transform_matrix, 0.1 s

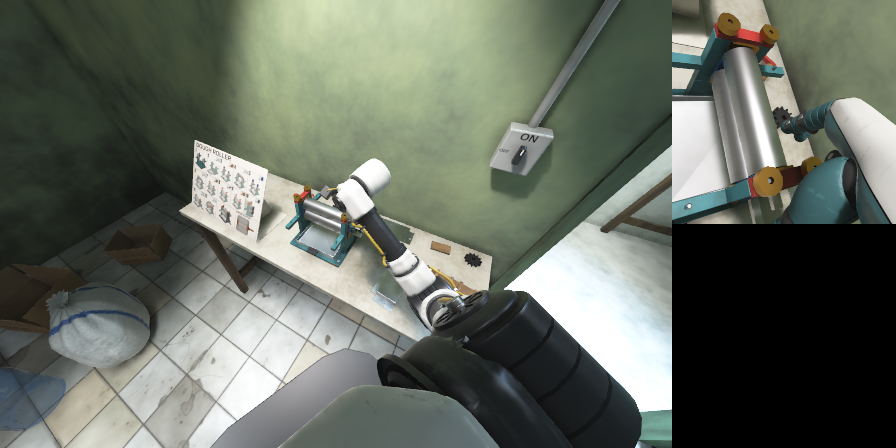R 467 -361 220, 0 0 -100, 97 -25 0, 96, tips 15 -12 123, 23 103 125, 6 103 125, -10 40 66, -21 40 59. Base. Head -34 47. Camera 57 -49 720, 56 -38 -73, -56 -83 0
matrix: 0.247 0.969 -0.001 0.467 0.969 -0.247 0.000 -0.361 -0.001 -0.001 -1.000 0.220; gripper: 0.096; thumb: 0.015 -0.012 0.123; index: 0.023 0.103 0.125; middle: 0.006 0.103 0.125; ring: -0.010 0.040 0.066; little: -0.021 0.040 0.059
base: 0.000 0.000 0.000
head: -0.594 0.820

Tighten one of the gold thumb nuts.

matrix: 0.239 0.971 -0.001 0.470 0.971 -0.239 0.001 -0.360 0.000 -0.001 -1.000 0.232; gripper: 0.089; thumb: 0.015 -0.001 0.124; index: 0.023 0.093 0.125; middle: 0.006 0.090 0.125; ring: -0.010 0.040 0.065
head: -0.592 0.819
